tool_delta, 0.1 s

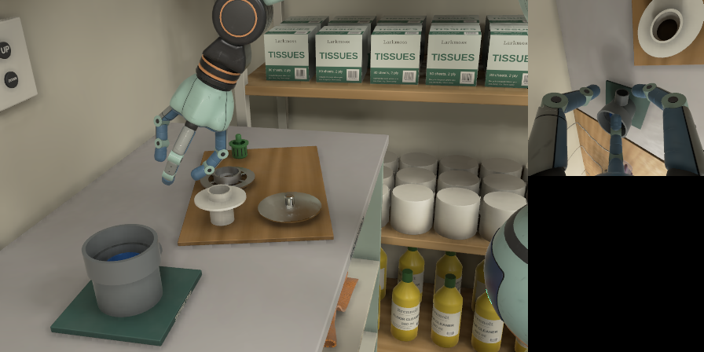R -153 339 783, -47 88 4, 68 39 -62, 54, tips 0 -35 147, 30 17 147, -30 17 146. Base. Camera 493, -2 42 91, 100 6 0

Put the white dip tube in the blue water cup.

R549494494480516501499t500500501i500500500m500500500 B500500500
